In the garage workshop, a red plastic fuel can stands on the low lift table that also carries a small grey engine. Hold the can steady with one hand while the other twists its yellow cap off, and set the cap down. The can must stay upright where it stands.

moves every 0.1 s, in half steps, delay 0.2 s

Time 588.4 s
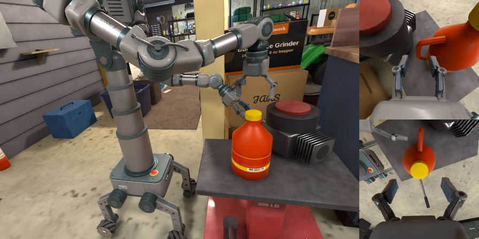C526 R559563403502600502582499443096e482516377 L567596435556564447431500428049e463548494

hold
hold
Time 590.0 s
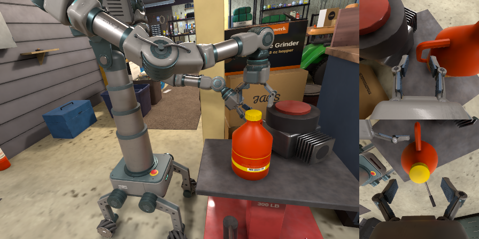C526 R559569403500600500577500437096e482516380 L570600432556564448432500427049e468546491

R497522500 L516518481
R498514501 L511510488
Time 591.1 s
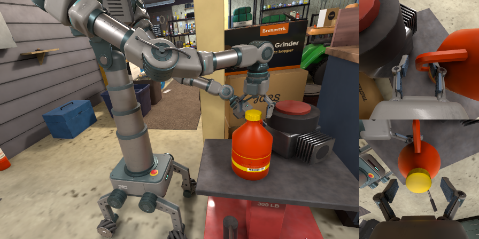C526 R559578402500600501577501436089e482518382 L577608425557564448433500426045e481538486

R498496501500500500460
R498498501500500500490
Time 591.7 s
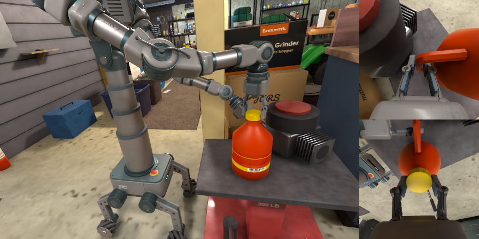C526 R559578402500600501578501438054e482518382 L577608425557564449433500426017e481538486

R497496503500406500500
R497496503500396497500
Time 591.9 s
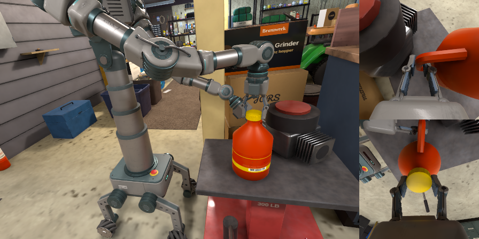C526 R560578402500600500589500454054e482517381 L577608426557565449433500426017e481539486

R497496503502394499500
R498496504502396499500
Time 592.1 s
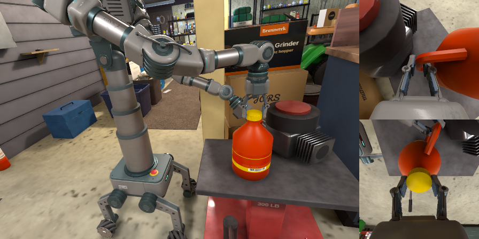C526 R559578402499600500599501490054e483516380 L577608425557565449433500426017e481539486

R497496503503396497500
R497496503503396497500
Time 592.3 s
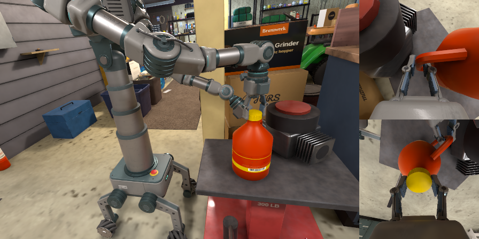C526 R560578402499600500596501529054e484514379 L577608425556565448433500426017e481538486

R497496503503396497500
R497496503503396497500e502494496
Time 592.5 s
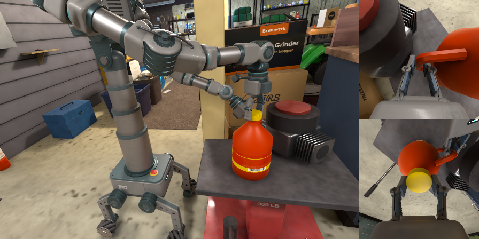C526 R560578402499600500577501564054e484513378 L577608425556565448433500426017e481538486

R497496503503396497500
R497496503503396497500
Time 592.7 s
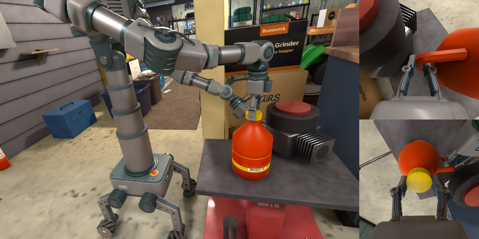C526 R560578402499600499547501588054e485511377 L577608425556565448433500426017e481539486

R497496503504396499500
R497496503504398499500
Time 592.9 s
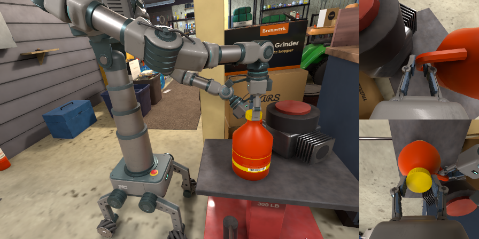C526 R560578402499600499509501600054e485510376 L577608425556565448433500426017e481538486

R497496503504396499500
R498496501506396500500
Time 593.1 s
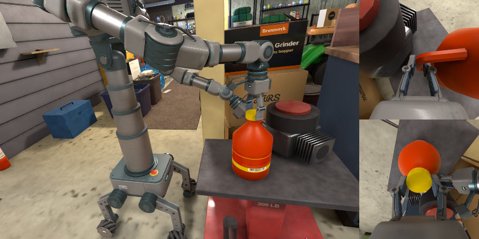C526 R560578402500600498471501596054e486509376 L577608425556565448433500426017e481538486

R498496501506396500500
R497496500506396500500
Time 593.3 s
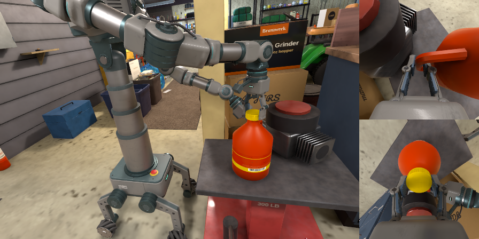C526 R560578402500600498436501577054e486508374 L577608425556564448433500426017e481538486

R496496501504398502500
R497496500501398502500
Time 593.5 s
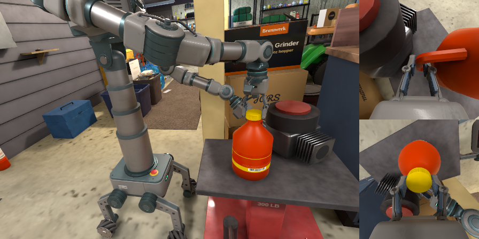C526 R560578402501600499412501547054e487506374 L577608425556564448433500426017e481538486

R498494501501396502500e505496506
R498494501501396502500
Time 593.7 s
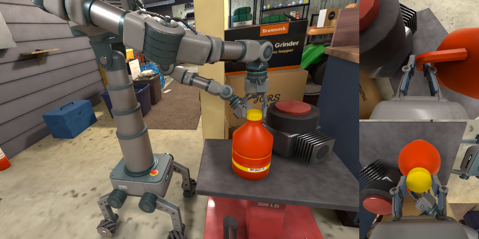C526 R560578402501600500401501510054e487505373 L577608425556564448433500426017e481538486

R498492501501396502500
R497490500501396502500
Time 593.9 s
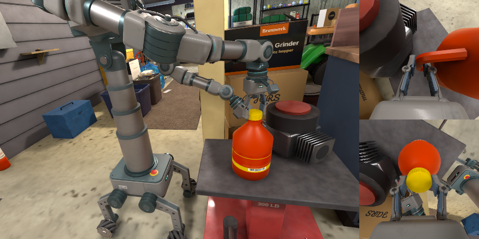C526 R560577402501600500404501471054e487505372 L577608425556565448433500426017e481538486

R498488501500398500500
R497488503500410500500
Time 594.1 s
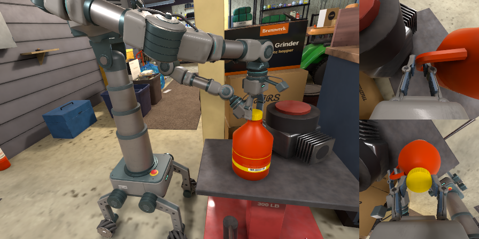C526 R560577402500600500422500437054e487504372 L577608425556565449433500426017e481539486

R498488501500426500500
R498494501500454500500
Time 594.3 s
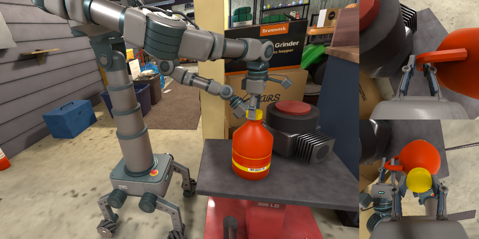C526 R560577402500600500451500413054e488503371 L577608425556565448433500426017e481539486

hold
hold
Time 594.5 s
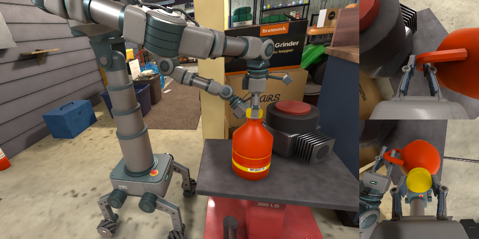C526 R560576402500600501476500403054e488501371 L577608425557564449433500426017e481539486

R496480501
R493462501
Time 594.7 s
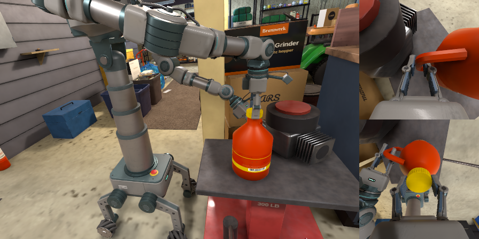C526 R560576402500600500477500403054e488501371 L577608425556564449433500426017e481539486

R473454496500504500500
R448458494500508500500
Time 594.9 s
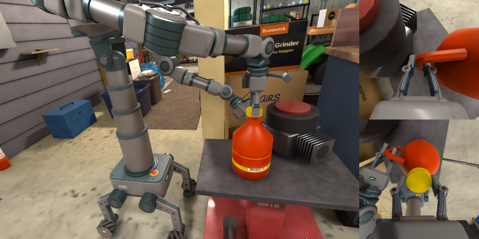C526 R559574402500600500477500403054e488501370 L577608425556564448433500426017e481539486

R421476491500510500500
R403496488501510502500
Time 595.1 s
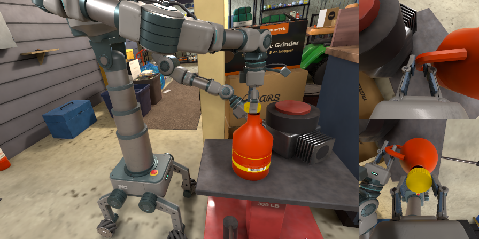C526 R556569402500600500475500403054e487499366 L577608425556564448433500426017e481539486

R399520486500512503500e442526441
R406538488500512503500
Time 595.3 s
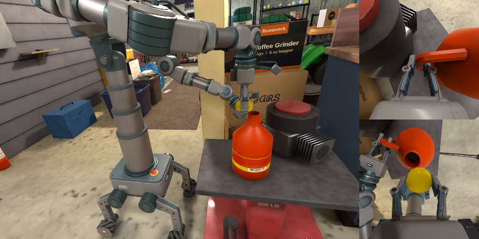C526 R547567401501600500471500404054e483499358 L577608425557564448433500426017e481539486

R418560490500512503500
R433576492500512500500
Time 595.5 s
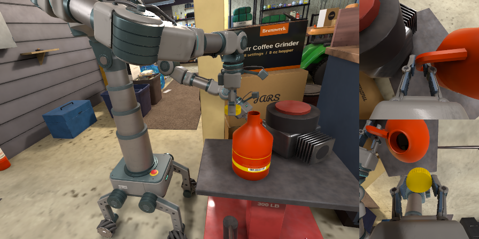C526 R536570399501600500467500406054e476501350 L577608425557564448433500426017e481539486

R448588494500512500500
R463592497500512500500
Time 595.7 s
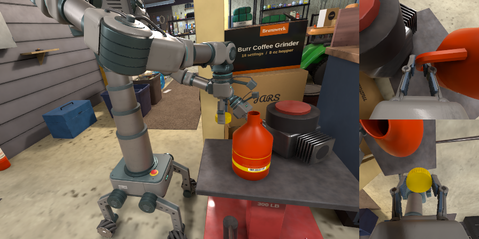C526 R528578398500600500463500407054e470504347 L577608425557564448433500426017e481538486

R476596499500512500500
R483600501499510498500
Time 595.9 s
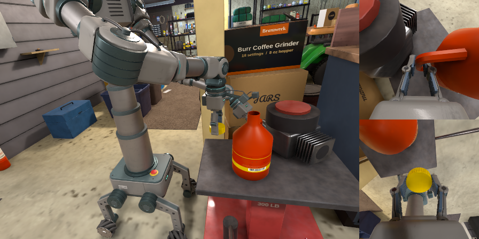C526 R523588397500600500458500409054e466509346 L577608425557564448433500426017e481539486

R490600501499510498500
R496600501499512498500
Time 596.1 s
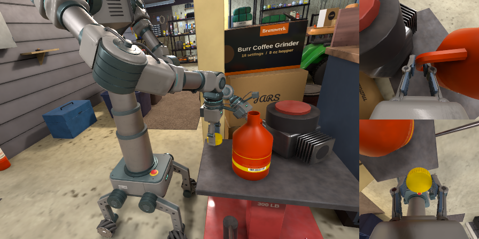C526 R521599397500600500454500411054e465513348 L577608425557564449433500426017e481539486

R498598501499512498500
R498598501500510497500
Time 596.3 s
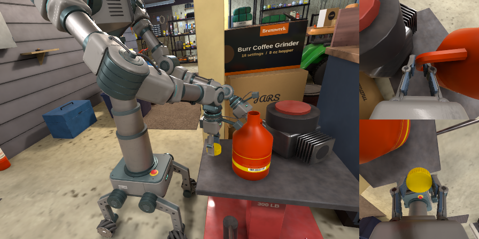C526 R520611397499600500451500413054e464518352 L577608425557564449433500426017e481539486

R498592501500508497500
R501580502
